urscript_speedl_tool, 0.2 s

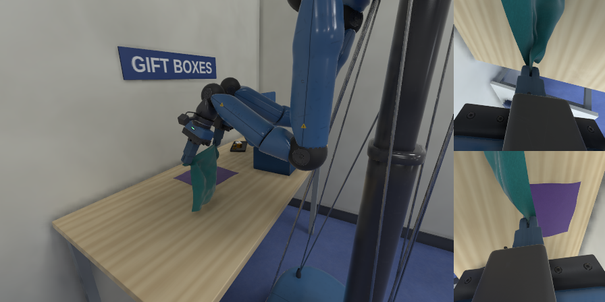R -50 231 834, -28 94 18, -85 -33 41, 2. L -142 237 659, -44 90 -5, 65 28 -71, 2. Base. Camera 471, -1 31 95, 100 4 0

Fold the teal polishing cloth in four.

speedl(in_tool([-0.038, 0.054, -0.059, -0.22, -0.09, 0.21]), a=5) # right
rq_move(255) # right
speedl(in_tool([-0.027, -0.105, -0.055, 0.14, -0.13, -0.35]), a=5) # left
rq_move(255) # left
set_base([0.000, 0.000, 0.00])
